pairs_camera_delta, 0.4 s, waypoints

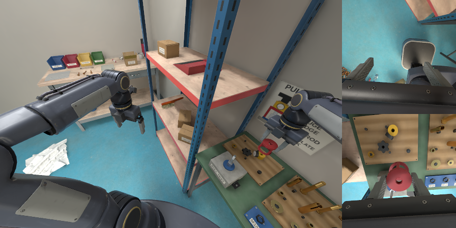R 435 129 516, 1 75 67, 43 60 -68, 53. L -180 61 532, 0 75 66, 95 22 -24, 110. Base. Camera 666, 0 -75 -66

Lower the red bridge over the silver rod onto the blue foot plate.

R: position x=-128 y=+19 z=-6 rotation rx=+0.0 ry=+1.0 rz=+1.2 grip=-9 | L: position x=+0 y=+0 z=+0 rotation rx=+0.1 ry=+0.0 rz=+0.0 | base forward=+0 left=+0 turn_left=+0.0
